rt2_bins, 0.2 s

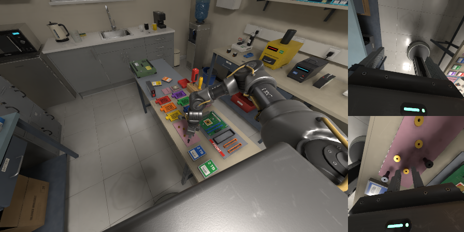R 452 -289 29, 0 0 -100, 77 -64 0, 28. L 477 416 437, 0 0 -100, 0 -100 0, 110. Base. Camera 122 -29 705, 59 -25 -77, -39 -92 0

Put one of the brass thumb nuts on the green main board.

0 128 128 125 128 128 131 189 128 128 128 128 128 128 0 128 128 128
